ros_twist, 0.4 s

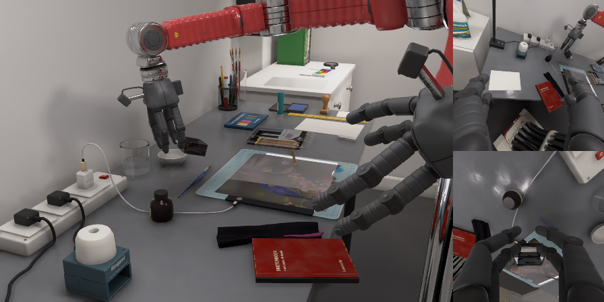R 460 -533 911, -16 5 -99, 0 -100 -5, 22, tips 18 -19 146, 18 19 146, -18 21 147, -18 -21 147. L 423 61 1070, 38 -73 -57, -70 -63 34, 126, tips 18 74 147, 18 -74 147, -18 -74 147, -18 74 147. Camera 737 445 1264, -37 -86 -35, -92 39 0

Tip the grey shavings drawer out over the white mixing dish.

right_twist: {linear: {x: -0.049, y: -0.177, z: -0.011}, angular: {x: 0.00, y: -0.20, z: -0.92}}
right_gripper: {position: 0.022}
right_thumb: {thumb_x: 0.000, thumb_y: 0.000, thumb_z: 0.000}
right_index: {index_x: 0.000, index_y: 0.000, index_z: 0.000}
right_middle: {middle_x: 0.000, middle_y: -0.003, middle_z: -0.003}
right_ring: {ring_x: 0.000, ring_y: 0.002, ring_z: -0.003}
left_twist: {linear: {x: 0.000, y: 0.000, z: 0.000}, angular: {x: 0.00, y: 0.00, z: 0.00}}
left_gripper: {position: 0.126}
left_thumb: {thumb_x: 0.000, thumb_y: 0.000, thumb_z: 0.000}
left_index: {index_x: 0.000, index_y: 0.000, index_z: 0.000}
left_middle: {middle_x: 0.000, middle_y: 0.000, middle_z: 0.000}
left_ring: {ring_x: 0.000, ring_y: 0.000, ring_z: 0.000}
